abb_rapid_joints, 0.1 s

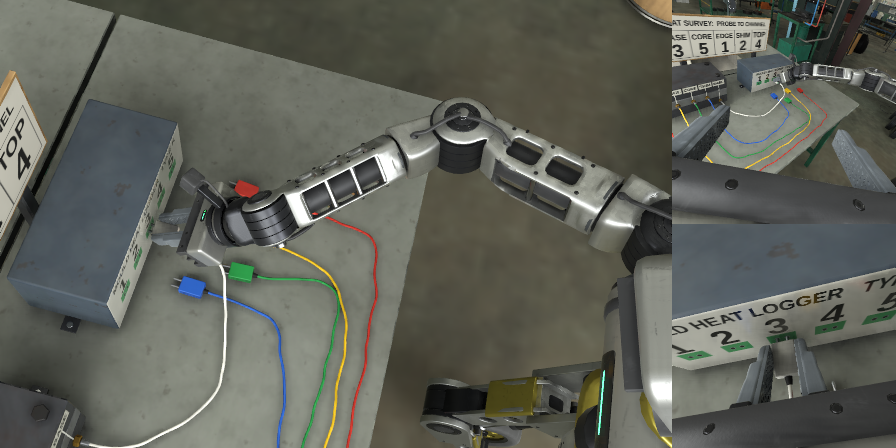R joints 77 26 -87 69 -141 52 59, 697 -156 61, 75 0 -66, 0 -100 1, 24. L joints 8 59 65 131 -56 93 1, 265 298 373, 63 -70 -32, -74 -67 1, 110. Torso joints 392. Camera 460 249 1108, -1 -42 -91, -97 -23 11
T_ROB_R: MoveAbsJ [77.1,26.3,-86.7,69.0,-140.6,51.9,59.3], vmax, fine, tool0;
T_ROB_R: g_MoveTo 23.6;
T_ROB_L: MoveAbsJ [8.2,59.1,65.4,131.2,-55.6,92.9,1.1], vmax, fine, tool0;
T_ROB_L: g_MoveTo 110.0;
Set_torso [392.2];

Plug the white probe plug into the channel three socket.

T_ROB_R: MoveAbsJ [77.1,25.0,-86.6,66.3,-140.0,50.8,58.0], vmax, fine, tool0;
T_ROB_R: g_MoveTo 0.0;
T_ROB_L: MoveAbsJ [8.2,59.2,65.2,131.1,-55.8,92.7,0.9], vmax, fine, tool0;
